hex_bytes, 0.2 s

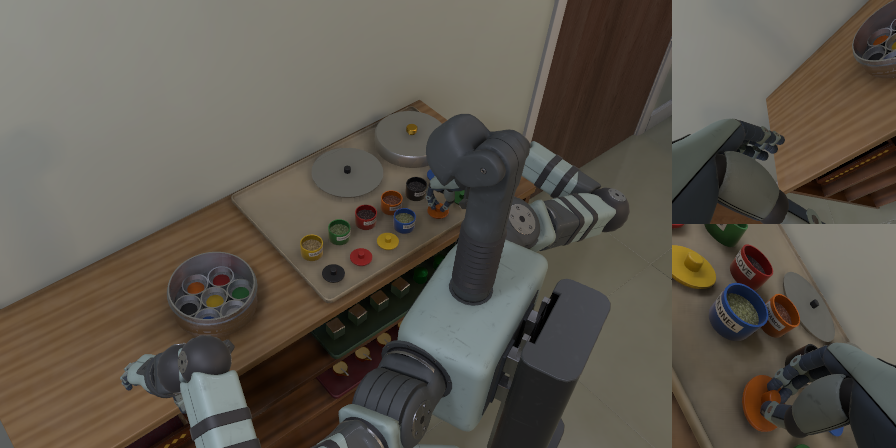R 251 1278 1241, 0 100 0, -80 0 59, 7, tips 13 30 104, 20 51 105, 5 50 105, -9 34 54. L -284 1069 616, 0 100 -1, 82 -1 -58, 81, tips 13 10 103, 18 -89 104, 3 -89 105, -11 -90 102. Base. Camera 1310, 0 73 68, 100 0 0

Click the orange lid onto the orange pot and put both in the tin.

80381C6A37FA80B7F2FFF8008008007FE7F17FE7F97F17F68008007F4800800800800800800000800800800800800800800800800800800800800800800
